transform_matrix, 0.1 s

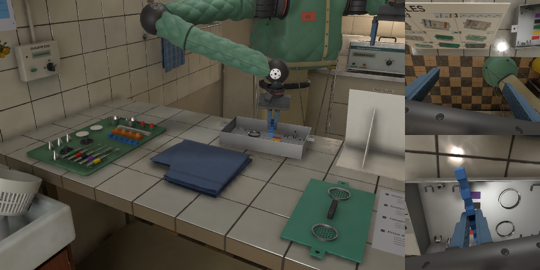R 547 -348 89, 0 -1 -100, -40 -91 0, 11. L 657 4 397, 0 0 -100, -81 -59 0, 110. Base. Camera 1707 -849 589, -90 18 -40, 20 98 0
right matrix: 0.915 -0.404 0.002 0.547 -0.404 -0.915 -0.005 -0.348 0.004 0.004 -1.000 0.089; gripper: 0.011
left matrix: 0.592 -0.806 -0.001 0.657 -0.806 -0.592 0.002 0.004 -0.003 0.000 -1.000 0.397; gripper: 0.110
base: 0.000 0.000 0.000

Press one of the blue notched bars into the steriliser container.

right matrix: 0.860 -0.509 0.004 0.562 -0.509 -0.861 0.001 -0.292 0.003 -0.003 -1.000 0.083; gripper: 0.000
left matrix: 0.592 -0.806 -0.001 0.657 -0.806 -0.592 0.002 0.004 -0.002 0.000 -1.000 0.397
